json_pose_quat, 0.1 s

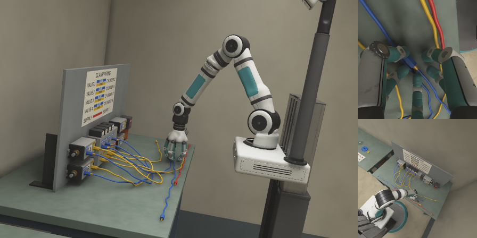R 439 -182 22, 0 0 -100, -29 96 0, 40, tips 0 -34 147, 24 -7 147, 15 20 146, -15 20 147, -23 -7 147. Base. Camera 285 1620 565, 9 -98 -19, -98 -12 15
{"arm": {"position": [0.439, -0.182, 0.022], "rotation": [0.002, 0.144, -0.990, -0.001], "gripper": 0.040, "thumb": [0.000, -0.034, 0.147], "index": [0.024, -0.007, 0.147], "middle": [0.015, 0.020, 0.146], "ring": [-0.015, 0.020, 0.147], "little": [-0.023, -0.007, 0.147]}, "base": [0.000, 0.000, 0.000]}

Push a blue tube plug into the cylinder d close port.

{"arm": {"position": [0.429, -0.185, 0.022], "thumb": [0.000, -0.035, 0.147], "index": [0.023, -0.007, 0.147]}}
